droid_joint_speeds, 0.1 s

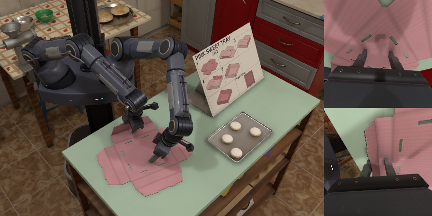R joints -54 81 -19 46 13 86 113, 399 217 33, -29 -11 -95, 89 33 -31, 34. L joints 29 54 21 62 -15 78 -123, 542 306 18, -19 -42 -89, 91 -41 0, 60. Torso joints 501. Base. Camera 1361 259 1064, -72 7 -69, 8 100 1

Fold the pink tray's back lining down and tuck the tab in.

[-0.39, -0.63, -0.13, 0.97, -0.11, -0.81, 0.05, 0.69, 0.00, -0.01, 0.00, 0.01, 0.00, 0.00, 0.00, 0.45, -0.001, 0.000, 0.000, 0.00]
